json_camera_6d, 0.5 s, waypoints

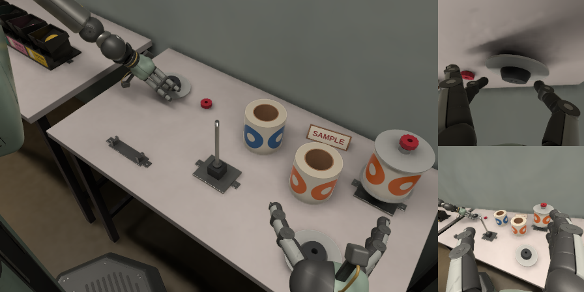R 156 114 528, 22 -57 79, 97 23 -11, 126, tips 0 -75 145, 23 74 147, 0 74 147, -23 74 147. L -201 -237 1307, 55 29 79, -49 -64 58, 82, tips 0 51 144, 23 -91 139, 0 -48 147, -23 -95 136. Base. Camera 1682, 0 -66 -75
{"right": {"position": [0.156, 0.114, 0.528], "rotation": [0.118, -0.791, -0.601, 0.968, 0.225, -0.106], "gripper": 0.126, "thumb": [0.000, -0.075, 0.145], "index": [0.023, 0.074, 0.147], "middle": [0.000, 0.074, 0.147], "ring": [-0.023, 0.074, 0.147]}, "left": {"position": [-0.201, -0.237, 1.307], "rotation": [-0.677, 0.706, 0.207, -0.494, -0.645, 0.583], "gripper": 0.082, "thumb": [0.000, 0.051, 0.144], "index": [0.023, -0.091, 0.139], "middle": [0.000, -0.048, 0.147], "ring": [-0.023, -0.095, 0.136]}, "base": [0.000, 0.000, 0.000]}

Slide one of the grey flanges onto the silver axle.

{"right": {"position": [0.155, 0.114, 0.527], "rotation": [0.117, -0.791, -0.600, 0.969, 0.224, -0.107], "gripper": 0.126, "thumb": [0.000, -0.075, 0.145], "index": [0.023, 0.074, 0.147], "middle": [0.000, 0.074, 0.147], "ring": [-0.023, 0.074, 0.147]}, "left": {"position": [-0.225, -0.251, 1.289], "rotation": [-0.678, 0.710, 0.190, -0.494, -0.631, 0.598], "gripper": 0.086, "thumb": [0.000, 0.053, 0.145], "index": [0.023, -0.100, 0.131], "middle": [0.000, -0.051, 0.147], "ring": [-0.023, -0.103, 0.130]}, "base": [0.000, 0.000, 0.000]}
